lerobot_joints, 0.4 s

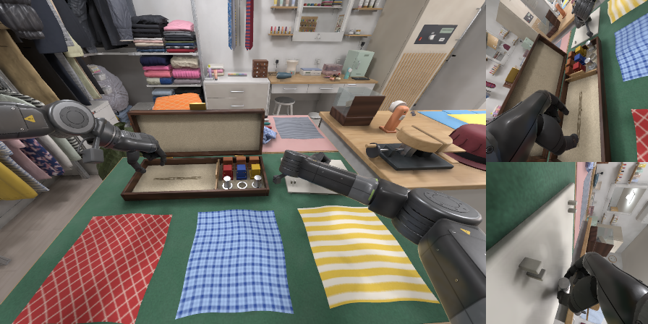R joints 84 35 -84 85 17 -108 36, 603 -352 827, -21 -80 -56, 97 -25 0, 12, tips 15 28 124, 15 67 125, 7 44 74, -10 40 66, -21 39 59. L joints -30 135 29 96 -39 33 136, 569 259 927, 15 10 -98, -57 82 -1, 26, tips 15 -19 124, 15 -75 125, 6 -43 74, -10 -40 66, -21 -39 59. Torso joints 178. Base. Head -3 30. Camera 171 -4 1268, 77 -4 -64, -5 -100 1
{"right_j1.pos": 84.0, "right_j2.pos": 35.2, "right_j3.pos": -83.6, "right_j4.pos": 85.2, "right_j5.pos": 16.9, "right_j6.pos": -107.7, "right_j7.pos": 36.3, "right_grip.pos": 13, "right_thumb_x.pos": 15.4, "right_thumb_y.pos": 27.8, "right_thumb_z.pos": 124.2, "right_index_x.pos": 15.4, "right_index_y.pos": 66.8, "right_index_z.pos": 125.0, "right_middle_x.pos": 6.7, "right_middle_y.pos": 43.5, "right_middle_z.pos": 74.0, "right_ring_x.pos": -9.8, "right_ring_y.pos": 40.1, "right_ring_z.pos": 65.7, "right_little_x.pos": -21.1, "right_little_y.pos": 39.4, "right_little_z.pos": 59.5, "left_j1.pos": -30.1, "left_j2.pos": 135.5, "left_j3.pos": 28.7, "left_j4.pos": 96.1, "left_j5.pos": -38.8, "left_j6.pos": 32.6, "left_j7.pos": 136.0, "left_grip.pos": 27, "left_thumb_x.pos": 14.6, "left_thumb_y.pos": -18.5, "left_thumb_z.pos": 124.3, "left_index_x.pos": 15.1, "left_index_y.pos": -75.0, "left_index_z.pos": 125.4, "left_middle_x.pos": 6.2, "left_middle_y.pos": -43.5, "left_middle_z.pos": 74.4, "left_ring_x.pos": -10.2, "left_ring_y.pos": -40.1, "left_ring_z.pos": 66.3, "left_little_x.pos": -21.4, "left_little_y.pos": -39.2, "left_little_z.pos": 59.5, "t1.pos": 177.8, "forward.pos": 0.0, "left.pos": 0.0, "turn_left.pos": 0.0, "pan.pos": -2.9, "tilt.pos": 30.0}

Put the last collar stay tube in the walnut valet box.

{"right_j1.pos": 84.0, "right_j2.pos": 35.2, "right_j3.pos": -83.6, "right_j4.pos": 85.2, "right_j5.pos": 16.9, "right_j6.pos": -107.7, "right_j7.pos": 36.3, "right_grip.pos": 0, "right_thumb_x.pos": 15.4, "right_thumb_y.pos": 34.0, "right_thumb_z.pos": 122.4, "right_index_x.pos": 16.1, "right_index_y.pos": 60.8, "right_index_z.pos": 123.3, "right_middle_x.pos": 6.8, "right_middle_y.pos": 43.6, "right_middle_z.pos": 68.7, "right_ring_x.pos": -9.8, "right_ring_y.pos": 40.0, "right_ring_z.pos": 60.4, "right_little_x.pos": -20.3, "right_little_y.pos": 40.5, "right_little_z.pos": 55.2, "left_j1.pos": -30.1, "left_j2.pos": 135.5, "left_j3.pos": 28.7, "left_j4.pos": 96.1, "left_j5.pos": -38.8, "left_j6.pos": 32.6, "left_j7.pos": 136.0, "left_grip.pos": 27, "left_thumb_x.pos": 14.8, "left_thumb_y.pos": -18.9, "left_thumb_z.pos": 124.3, "left_index_x.pos": 15.1, "left_index_y.pos": -74.6, "left_index_z.pos": 125.4, "left_middle_x.pos": 6.1, "left_middle_y.pos": -43.4, "left_middle_z.pos": 74.4, "left_ring_x.pos": -10.4, "left_ring_y.pos": -40.7, "left_ring_z.pos": 66.4, "left_little_x.pos": -21.1, "left_little_y.pos": -39.2, "left_little_z.pos": 59.5, "t1.pos": 177.8, "forward.pos": -0.1, "left.pos": -0.1, "turn_left.pos": 0.0, "pan.pos": -2.9, "tilt.pos": 30.0}
